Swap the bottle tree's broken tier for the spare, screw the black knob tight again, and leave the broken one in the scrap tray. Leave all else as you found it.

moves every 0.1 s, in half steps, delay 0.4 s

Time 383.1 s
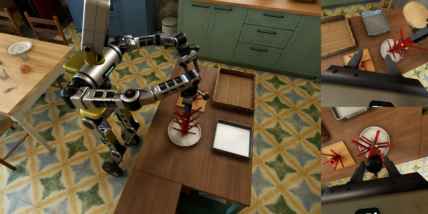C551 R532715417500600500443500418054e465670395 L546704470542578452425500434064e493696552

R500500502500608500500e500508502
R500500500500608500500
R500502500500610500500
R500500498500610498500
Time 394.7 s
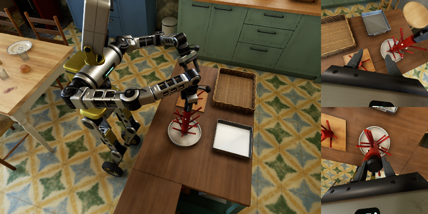C551 R532713417500600500516500401040e464669395 L546704470542578452425500434064e493697552

R498474494498502498500 L500500498
R493472480498506496500 L494500488500502500500
R487472463498508492500e484496439 L489502476500504500500
R478476439499514486500 L482504455500506500500
R469482421499518482500 L474504437500508500500
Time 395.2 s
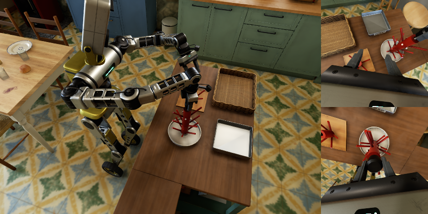C551 R532709417500600500516500401040e464667395 L546704470542578452425500434064e494697552

R463484411499520480500 L467504421500512500500
R462484404499520480500 L461504410500512500500
R464484403497520478500 L460506406500514500500
R464486403497522478500 L460506406500514500500
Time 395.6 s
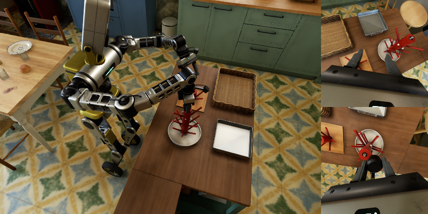C551 R528704404511599497506497400040e458666376 L542704461539578451422500438064e497698546

R462486402497522478500 L463508413500512500500
R462484404497522478500 L471510423500510500500
R467486413497520482500 L478514437500508500500
R473488427497516484500 L488512454500506500500
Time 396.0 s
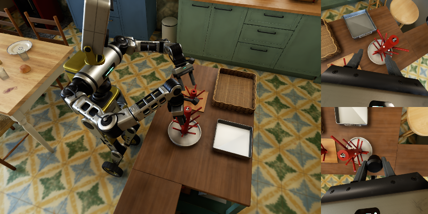C551 R518700380529595491486495401040e443667355 L532706438533578447415500447064e503700531

R480492449496510488500 L497512474
R487494467498508492500 L500508488
R495498484 L500506496
hold
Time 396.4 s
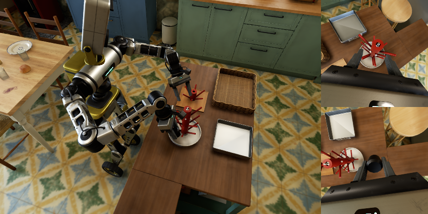C551 R512698364539591485473496404040e428669343 L528708427530578445413500451064e505701519

R500500500
hold
L500500500
L502506496
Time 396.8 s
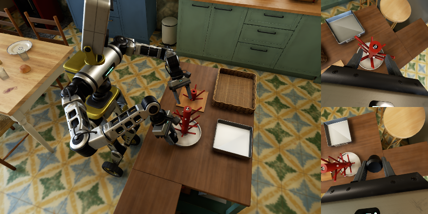C551 R510697359542589483470496405040e424670341 L529709425530578445412500452064e505702518

L504514490
L509522484
L513530478
L515538473
L515540471
L513534476
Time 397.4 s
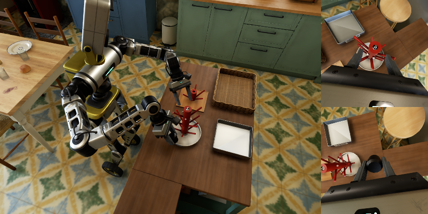C551 R510697359542589483470496405040e424670341 L530712423530578445412500452064e505703517

L509526482
L506516488
L504510492500502498467
hold
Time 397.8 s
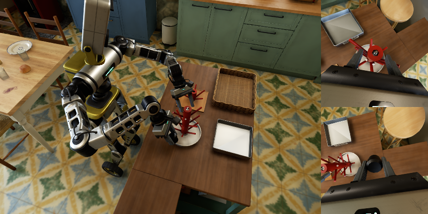C551 R510697359542589483470496405040e424670341 L533721417530578445412500452064e504706513

L500502500498498500500
hold
hold
hold
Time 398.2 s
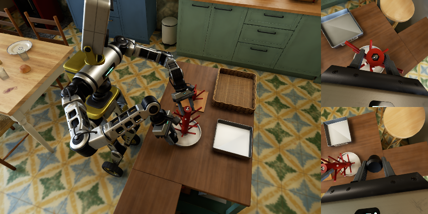C551 R510697359542589483470496405040e424670341 L534723415530578445412501452043e503707511

hold
L500496500
L500488500
L500472500
L500458500
L500444500
L500432500
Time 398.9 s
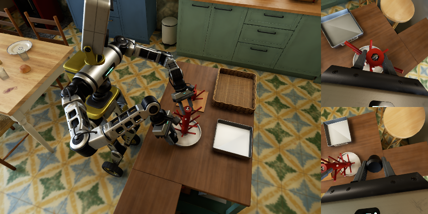C551 R510697359542589483470496405040e424670341 L534723415531578445413500451043e504706511

L500426500
L500426500
L500432500
L500442500
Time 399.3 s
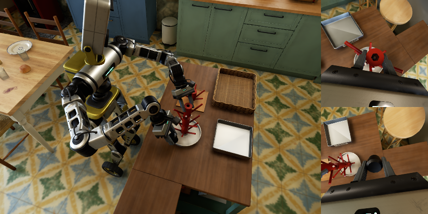C551 R510697359542589483470496405040e424670341 L534710415531577445413500452043e506701509

L500458500
L500474500
L500488500
hold
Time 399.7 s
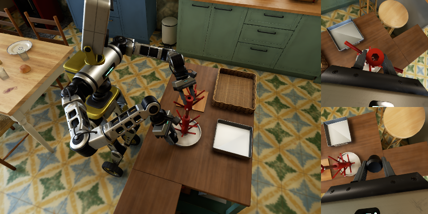C551 R510697359542589483470496405040e424670341 L534696415531578445413500451043e508692506

hold
hold
B500500492
B500500479
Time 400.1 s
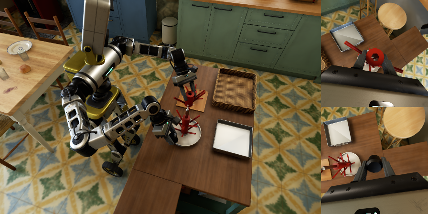C551 R510697359542589483470496405040e424670341 L534692415531577445413500451043e508690505

R498500498 B500500465
L498498496 B500500452
R498500498 B500500442
R498500498 L498500498500502500500 B500500434
B500500430
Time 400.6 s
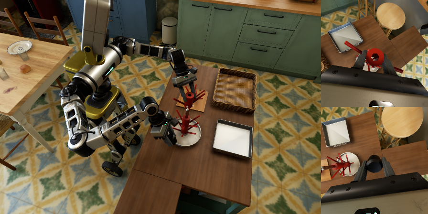C551 R506697355541589481466496406040e417670340 L532692410528577443411500455043e510690499

R498498500 B500500428
B500500431
B500500436
B500500444
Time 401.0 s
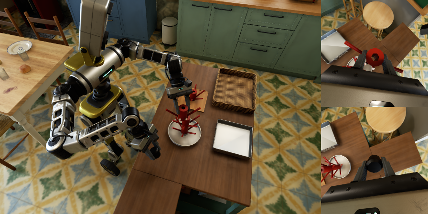C551 R480697335536589473447496415040e392670339 L517692383515578439403500476043e515690477

B500500455
R502500502 B500500468
L502498502 B500500482
R504500500
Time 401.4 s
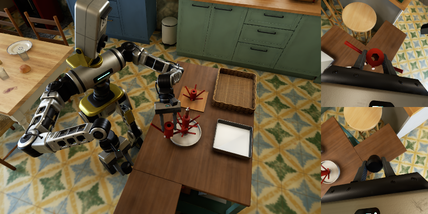C551 R456697323531589467433496426040e368670343 L501692364504578437400500494043e515690454

R504500500 L504500502
L502500502
hold
hold
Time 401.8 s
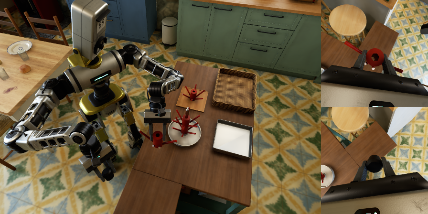C551 R444697319528589464427496432040e360670346 L492692356499578437400500502043e514690447

hold
hold
L512500506500496500500
L528500513500492500500
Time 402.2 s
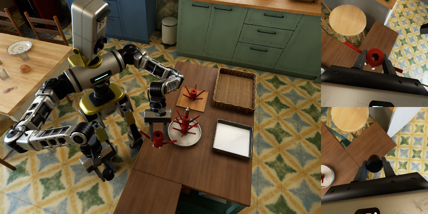C551 R445697319528589464427496432040e361670346 L493692357499577437400500502043e515690447

L549500522500488500500
L567502529500484500500
L583508535500478500500
L595514540500476500500
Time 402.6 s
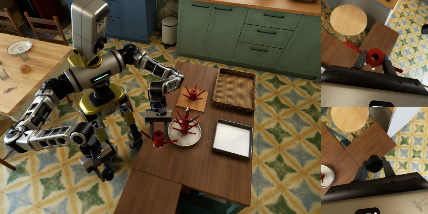C551 R445697319528589464427496432040e361670346 L495692358501578437400500499043e516690449

L598522544500474500500
L596530544500474500500
L594532544500474500500
L596532542500474500500
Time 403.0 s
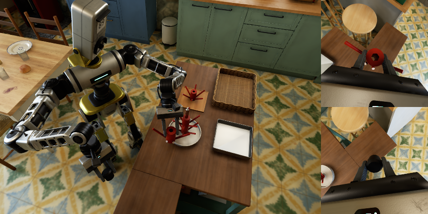C551 R445697319528589465427496432040e361670346 L513694365510577438401500484043e520691458

L596534544500476500500
L596534544500476498500
L596534544500474498500
L594534544500474500500
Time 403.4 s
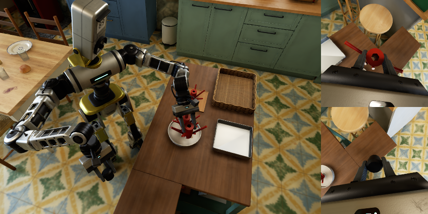C551 R445697319528589465427496432040e361670346 L537702376523577441407499463043e524694470

L592534544500474500500
L590538541500476500500
L587546539500478500500
L581556539500478500500
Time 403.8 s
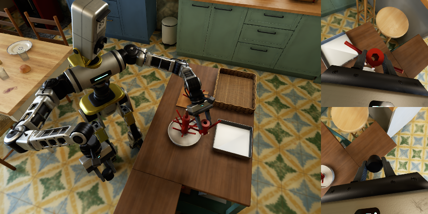C551 R445697319528589464427496432040e361670346 L556709384533577446415500448043e525696478

L575566535502480498500
L569574533500482498500
L565578530500482500500
L565578530500482500500
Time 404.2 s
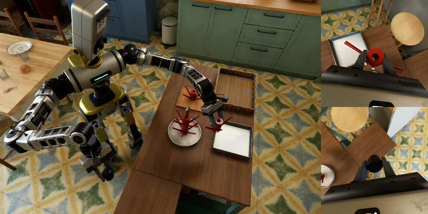C551 R445697319528589464427496432040e361670346 L575719393541578453425499433043e525698482

L563578528500482498500
L559580528500484498500
L549582524500486500500
L537580517500490500500
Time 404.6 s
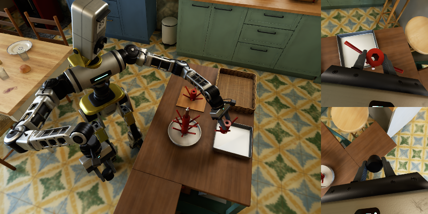C551 R445697319528589464427496432040e361670346 L590736400548578459435500424043e524702482

L524574509500494500500
L512564504
L502550500500498498500
L500534498
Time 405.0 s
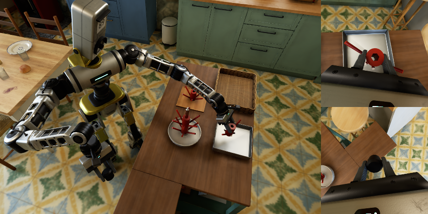C551 R445697319528589464427496432040e361670346 L601754405552578465444500417043e521706475

L500520498500500500500
L500510498500502500521
hold
L498500500500500500500
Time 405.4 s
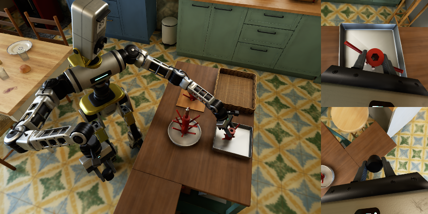C551 R445697319528589464427496432040e361670346 L603766406553578466445501416043e519708469

hold
L500502502
hold
hold
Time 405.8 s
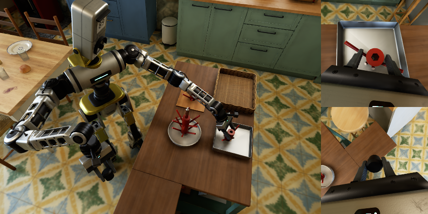C551 R445697319528589464427496432040e361670346 L603767406553577465445500417064e518709468

L496494502
L492486504
L486476511
L477464515
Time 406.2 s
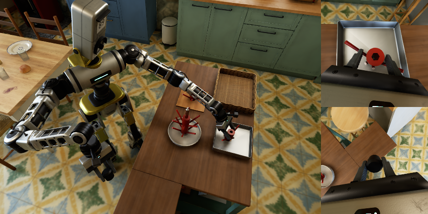C551 R445697319528589464427496432040e361670346 L603767406553578465445500417064e518709469

L469448521
L465434521
L469424521
L473416517
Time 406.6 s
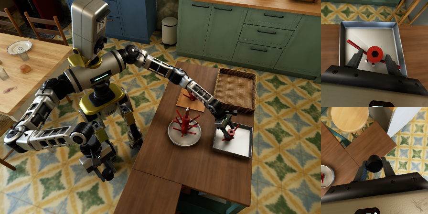C551 R445697319528589465427496432040e361670346 L600762408553577465445501417064e520709478

L478410511
L484406507
L486406507500500502500
L486404507
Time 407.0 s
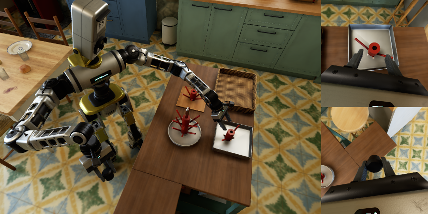C551 R445697319528589465427496432040e361670346 L593746413553577465445501417064e523705491

L486404507
L486408507
L486418505
L490432506
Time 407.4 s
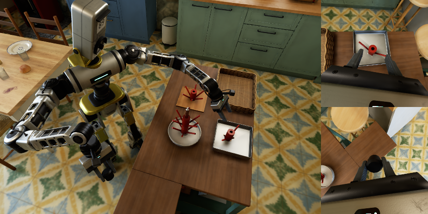C551 R445697319528589464427496432040e361670346 L589725415553578465445500417064e525698494

L494450504
L496468502
L498486500
L498496500
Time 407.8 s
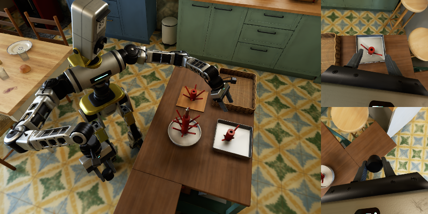C551 R445697319528589464427496432040e361670346 L586707416553578465445500417064e526692494

hold
L500500500
B500500501
B500500508
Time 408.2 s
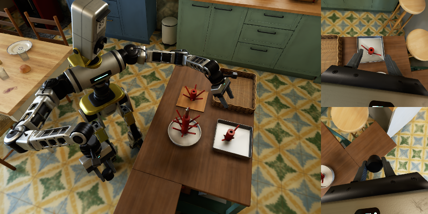C551 R445697319528589464427496432040e361670346 L585703416552578465445500417064e526691493

B500500521
R502500502 L502502502 B500500536
R504500502 L502502504 B500500549
L502500504 B500500559
R502500502 B500500566
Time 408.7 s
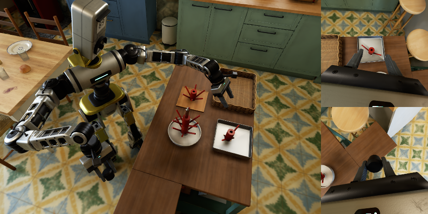C551 R447697320529589465428496431040e364670345 L586703419553578466446500416064e525691497

L500500502 B500500570
L500500502500498500500 B500500572
R500498500 B500500569
L500500500500500500500 B500500563
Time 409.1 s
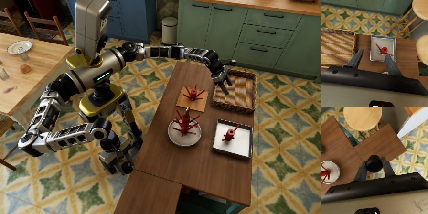C551 R469697329534589470440496420040e386670340 L591703450558578475460500408064e518691518

B500500555
L498500498 B500500544
R498500498 B500500530
L500500496 B500500515
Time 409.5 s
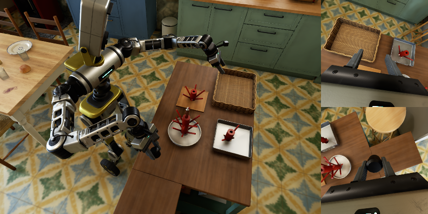C551 R497697347539589478458496409040e412669340 L590703491562578488481500402064e504691541

R496500496 L502500496
hold
hold
hold
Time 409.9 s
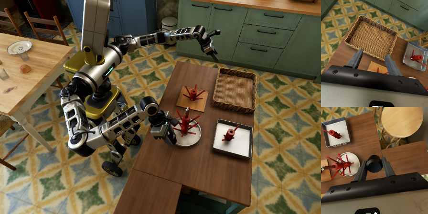C551 R510697359542589482469496405040e424670341 L585703513563578495493500400064e496691551

L498502500
L492508496
L482518491500500502500
L469532483500498506500
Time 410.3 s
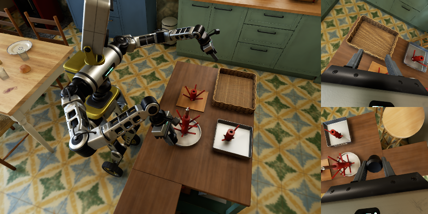C551 R509697359542589483469496405040e423670341 L585703512563578496493500400064e496691550

L455544476500498508500
L443558470500498508500
L435566466500498508500
L431568463502498510500
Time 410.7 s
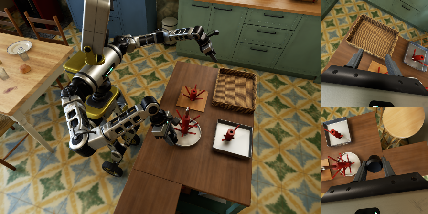C551 R510697359542589483469496405040e424670341 L582706511562578496493500400064e494692552

L431568461502498510500
L431568463500496510500
L433570463500496510500
L435570464500498510500
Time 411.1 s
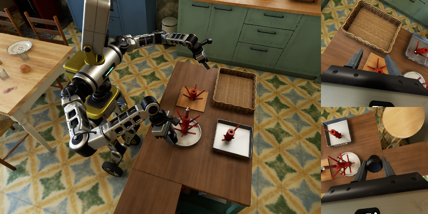C551 R510697359542589483470496405040e424670341 L569719504557582497495500400064e490696556

L441570466500498510500
L459570472500498508500
L477568479500500506500
L494558488
